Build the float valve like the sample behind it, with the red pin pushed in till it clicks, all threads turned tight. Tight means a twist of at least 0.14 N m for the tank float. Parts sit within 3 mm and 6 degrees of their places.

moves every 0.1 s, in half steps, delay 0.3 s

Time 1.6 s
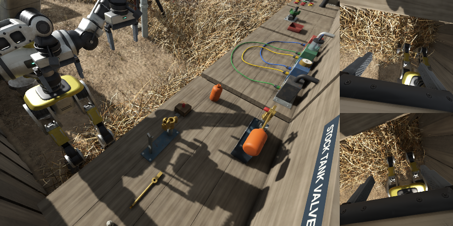C549 R411612374500600500431500428110e366567319 L459595424500600500431500428110e443557493

hold
B495500506
B482500520
B466499536
L495498509 B455498548
R496498505 B453498551
B458498546
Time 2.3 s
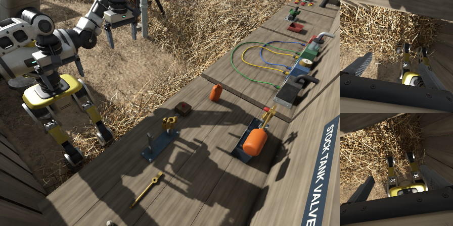C549 R409612382500600500435500424110e366567324 L453595435500600500435500424110e433556503

B471499533
B488500515
R504502495 L505502493 B506500507
L507502494 B522500513
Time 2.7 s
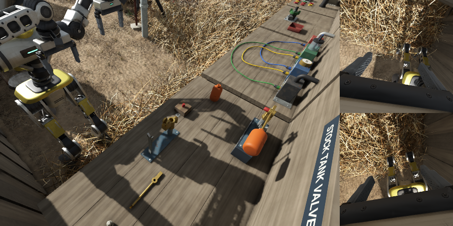C549 R398612402500600500446500416110e365567338 L435595461501600500446500416110e407557525

B535500526
B546501536
B553502542
B556503544
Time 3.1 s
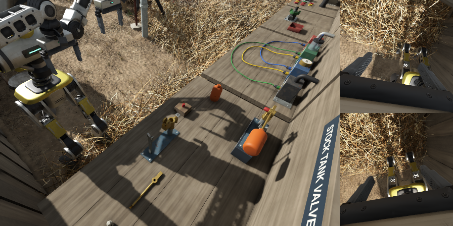C549 R407612400500600500450500413110e376567335 L441595460500600500450500413110e409557523

R502500501 B555503544
B550502540
B541501532
B529501523
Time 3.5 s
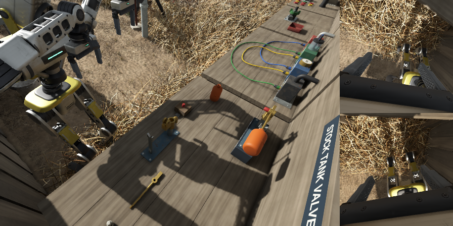C549 R433612398500600500462500407110e411567330 L458595462500600500462500407110e419557521

B515500512
hold
hold
hold
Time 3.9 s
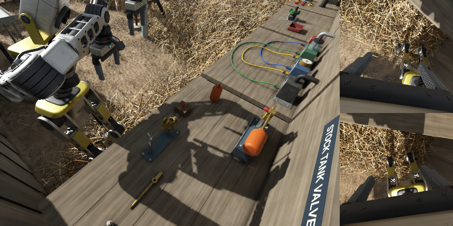C549 R448612398500600500470500405110e431567329 L469595464500600500469500405110e424557519

hold
hold
hold
R499500497500500500460
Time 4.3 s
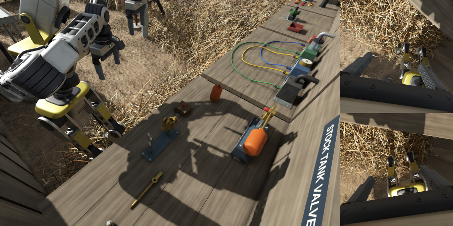C549 R447612398500600500469500405110e430567329 L468595464500600500469500405110e424557519

R502506488500504500460
R505512472500510500460
R506520445500518500466
R509530422500526500500
R511536410500530500500
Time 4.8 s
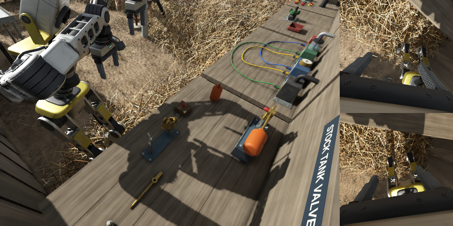C549 R447613396500600500467500405065e429568326 L468595464500600500469500405110e424557519

R513536406500532500500e453530428
R512538404500532500500e447530432
R512538404500532500500e447534439
R512536402497532501500e446534445
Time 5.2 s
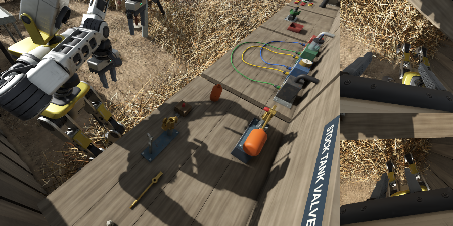C549 R449619379500600500449500414040e421575310 L468595464500600500469500405110e424557519

R512536402497532501500e447532454
R513536404500532500500
R513538406500532500500
R512538404498532499500
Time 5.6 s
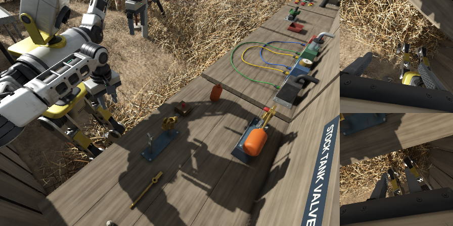C549 R452628357500600500429500429040e409583298 L468595464500600500469500405110e424557519

R512538404498532499500
R512536404498532499500
R513536404500532500500
R513538404500532500500e468514490
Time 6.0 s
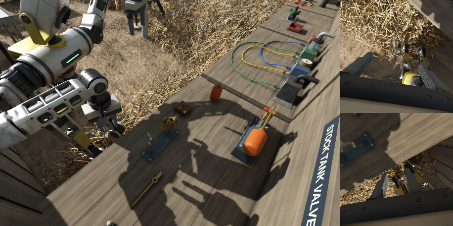C549 R455637333500600500412500452040e398590290 L468595464500600500469500405110e424557519

R512538404498532499500
R512534404498532499500
R513538404500532500500
R513538404500532500500
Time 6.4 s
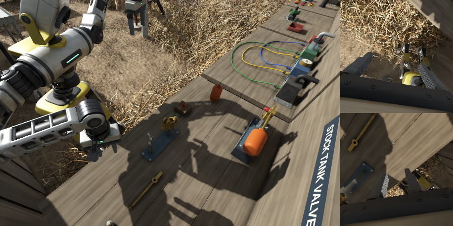C549 R458645314500600500404500472040e390595287 L468595464500600500469500405110e424557519

R512536404498530499500
R513536404498530499500
R513538406498532499500
R511540416498528499500
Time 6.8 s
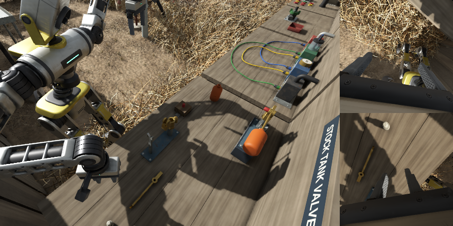C549 R461654290500600500400500499040e389599287 L468595464500600500469500405110e424557519

R509540433498522499500
R506538462500514500500
R505534487
R503520499
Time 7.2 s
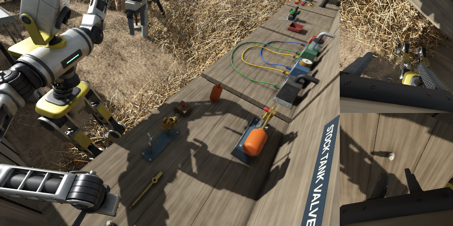C549 R463662273499600500402499519040e393602287 L468595464500600500469500405110e424557519

hold
hold
hold
hold
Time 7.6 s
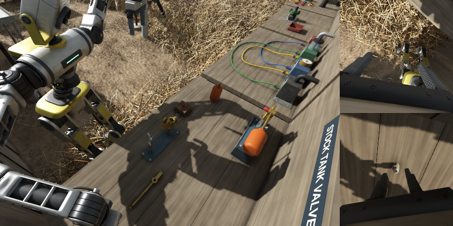C549 R464668269499600500403499523040e395604288 L468595464500600500469500405110e424557519

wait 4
R500502500
R500508500
R500516500
R500522500499500497500
R500524500e500500500
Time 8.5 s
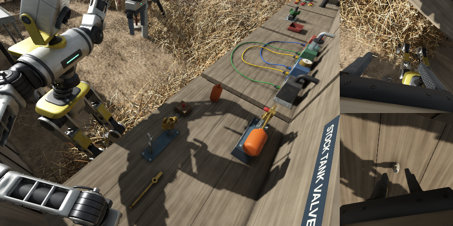C549 R464668270500600500403499523040e395604288 L468595464500600500469500405110e424557519

R500522500
R502516501
R500512500
hold
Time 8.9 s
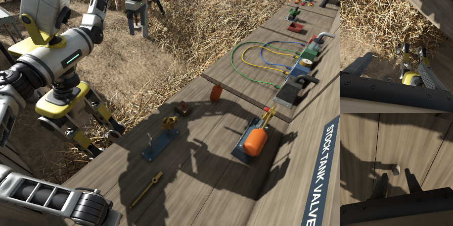C549 R464672270501600500403501523040e395604288 L468595464500600500469500405110e424556519

hold
R500500500500500500460
hold
hold
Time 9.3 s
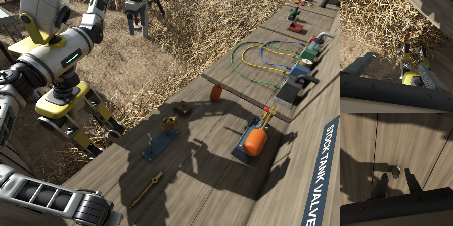C549 R464675270501600500403501523040e395605288 L468595464500600500469500405110e424556519

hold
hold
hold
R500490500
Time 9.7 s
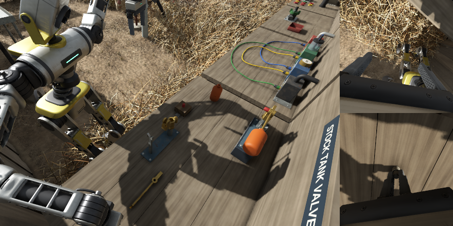C549 R464675270501600500403501523012e395605288 L468595464500600500469500405110e424556519

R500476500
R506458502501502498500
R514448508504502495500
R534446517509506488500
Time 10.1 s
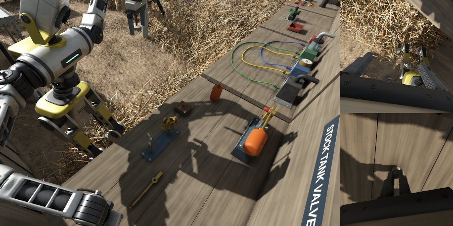C549 R464672270501600500403501523012e395604288 L468595464500600500469500405110e424556519

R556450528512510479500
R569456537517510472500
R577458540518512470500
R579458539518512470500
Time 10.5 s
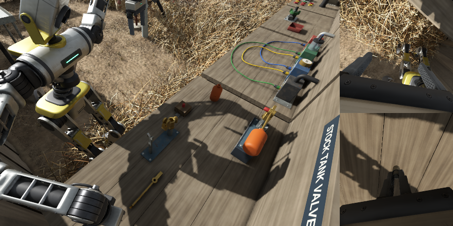C549 R471661273510599505404508527012e396602288 L468595464500600500469500405110e424556519

R578456541519512469500
R577456540519512469500
R577456538519512469500
R577454538519512469500
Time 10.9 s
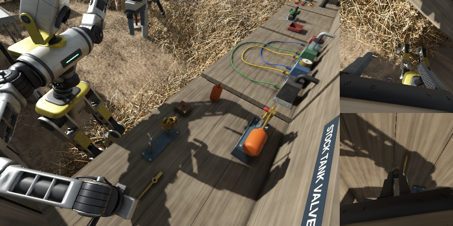C549 R488651282533593517411525538012e400602289 L468595464500600500469500405110e424556519

R577454538518512470500
R577454538518514470500
R576454536519514469500e522498511
R572452534519512469500e522500511
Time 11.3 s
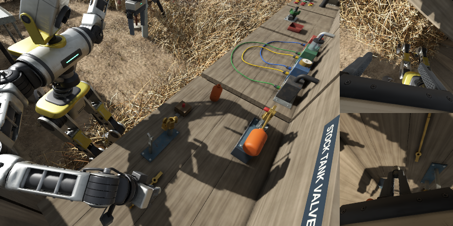C549 R505641291555579525422538551012e405602291 L468595464500600500469500405110e424556519

R568448530520512471500
R560450528523514474500
R552448520524516477500
R545446515524516477500
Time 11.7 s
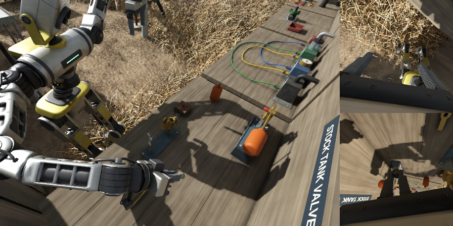C549 R522630299574560530438545564012e410603294 L468595464500600500469500405110e424557519

R539444511525516480500
R535444509527516480500
R533444509529516481500
R533444509529516481500
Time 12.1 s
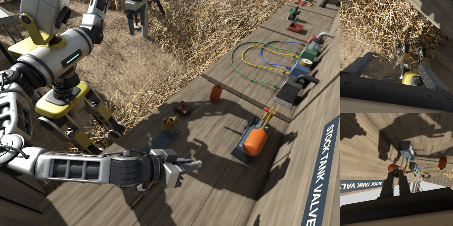C549 R532618303586541529454540579012e414604296 L468595464500600500469500405110e424557519

R532444506529518481500
R532444506529518481500
R532444506526516482500
R533444504526516482500
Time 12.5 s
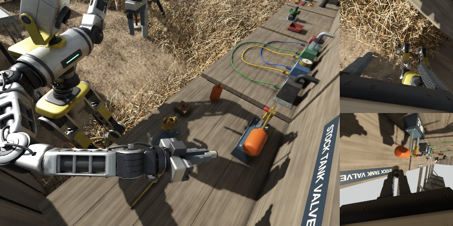C549 R540606305594522525470527592012e417604298 L468595464500600500469500405110e424557519

R532444506529516481500
R530446505529516481500
R527452502528518483500
R525460503528518487500
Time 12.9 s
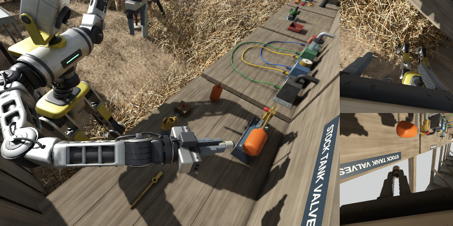C549 R548592306599502514486506599012e421602302 L468595464500600500469500405110e424557519

R518472503530516490500
R513482499531518493500
R508494497532518495500
R505502493532518500500
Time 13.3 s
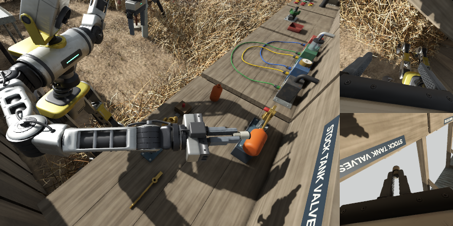C549 R552584307600492502497488599012e425592307 L468595464500600500469500405110e424557519

R503510493533518502500e510470523
R502512494532520500500e508484518
R501514498532518500500e509494514
R501512498534518500500e509502510
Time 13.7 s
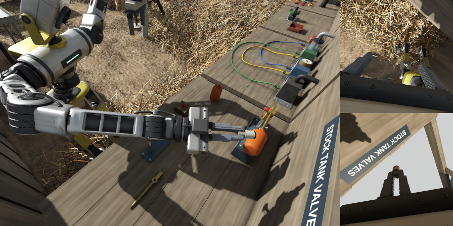C549 R553584306599491486509463593012e427581313 L468595464500600500469500405110e424557519

R503512499534518500500e512502513
R503514499533518502500e513508511
R501512498534516500500
R501512498532516500500
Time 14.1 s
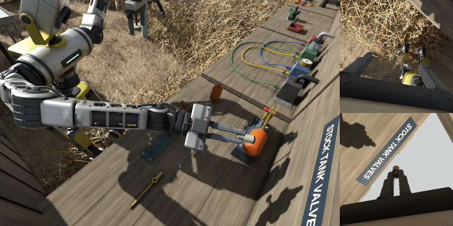C549 R554586305596497471522442578012e430580316 L468595464500600500469500405110e424557519

R501510498532518500500
R500512500534518500500
R500512500534518500500
R500512500532518500500
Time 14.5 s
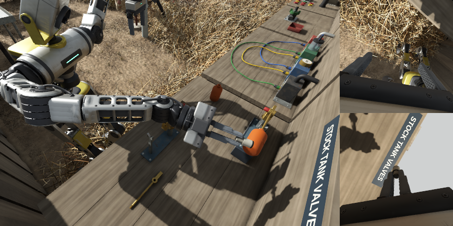C549 R554589305591506459531424557012e432581319 L468595464500600500469500405110e424557519

R500512500532518500500
R499514504532516501500
R495516509531516503500
R489518517529516507500
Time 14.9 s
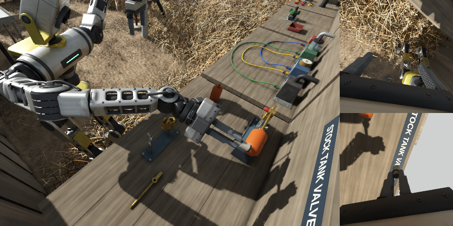C549 R554592305585518450537413531012e436583324 L468595464500600500469500405110e424557519

R485524527530514512500
R477530538528512517500
R470534549526512521500
R466534555526510523500
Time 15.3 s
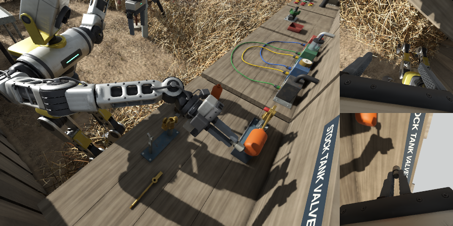C549 R552596309577535446544411505012e438583329 L468595464500600500469500405110e424557519

R464536559527510525500
R464536559527510525500e506492524
R466536555523508524500e507492522
R478522534513504516500
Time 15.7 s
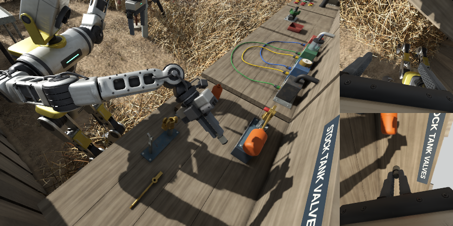C549 R544604321564558450559421484012e439582332 L468595464500600500469500405110e424557519

R493508512506502507500
hold
R501500498
hold
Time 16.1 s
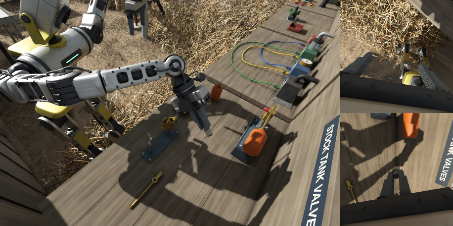C549 R539609329555571455567431473012e440581335 L468595464500600500469500405110e424556519

hold
R501500498
hold
R501500498
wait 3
R483516528511504511500
R466532553522508521500
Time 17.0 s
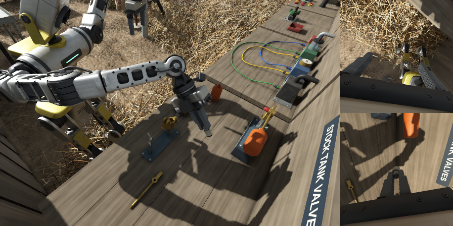C549 R540609328555571455567431473012e440581336 L468595464500600500469500405110e424556519

R461536562525508525500
R461534562527508525500
R461534562527510525500
R460534564527510525500
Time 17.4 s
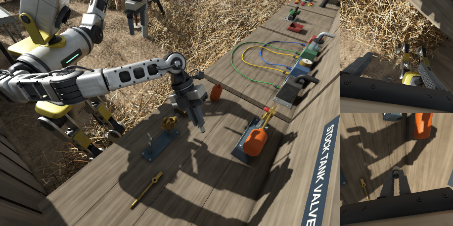C549 R533615339541584465574447460012e442582338 L468595464500600500469500405110e424556519

R460534564526508527500
R461534562526508527500
R461534562525510525500
R464532559524510522500
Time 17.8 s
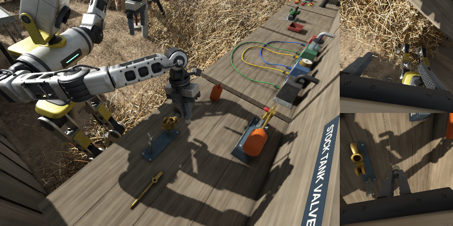C549 R524623353521596481579472446012e444585344 L468595464500600500469500405110e424556519

R470532550520506521500
R477534538517504517500
R486536525511504511500
R493538512505502504500
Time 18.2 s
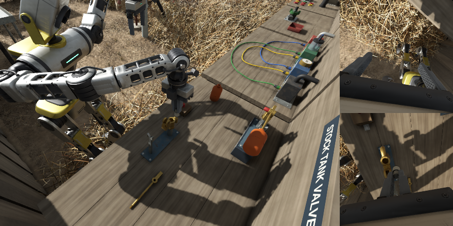C549 R517629364505600495579493439012e446589349 L468595464500600500469500405110e424556519

R496538505502500501500e500510483
R500534500e499510487
R501524498
R500516500
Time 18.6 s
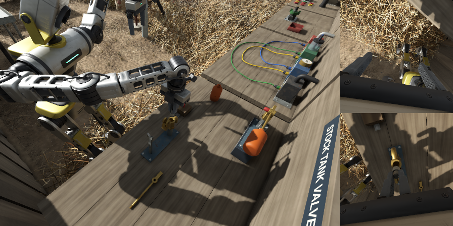C549 R515638368500600500578500437012e446593347 L468595464500600500469500405110e424557519

R500508500
hold
hold
hold
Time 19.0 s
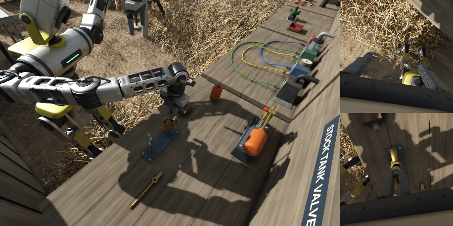C549 R515642368500600500578500437012e447595346 L468595464500600500469500405110e424557519

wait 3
R499498502
hold
R500500500
hold
hold
R503502499
R503504499
R500508500
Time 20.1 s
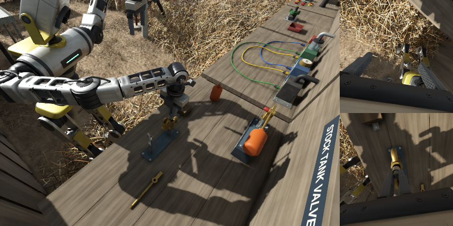C549 R515642368500600500578500437012e447595346 L468595464500600500469500405110e424557519

R500510500
R500510500
R500510500
R500510500
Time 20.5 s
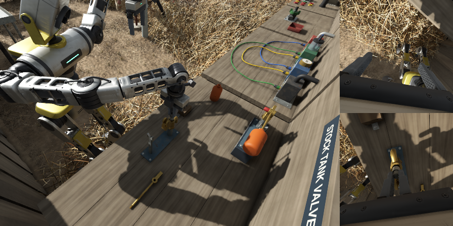C549 R515643368500600500578500437012e447595346 L468595464500600500469500405110e424557519

R500510500
R500516500
R500518500
R500518500
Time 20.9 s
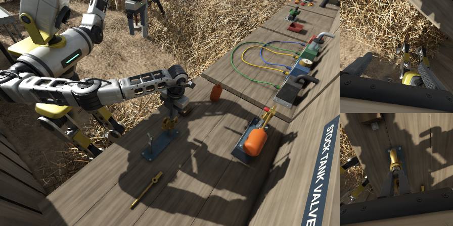C549 R515644368500600500578500437012e447596346 L467595464500600500469500405110e424557519

R500518500
R500518500
R500518500
R500518500
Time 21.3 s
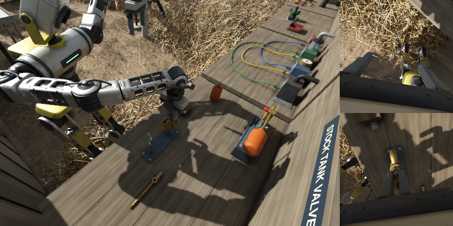C549 R515646368500600500578500437012e447597345 L468595464500600500469500405110e424557519

R500518500
R500518500
hold
R500506500
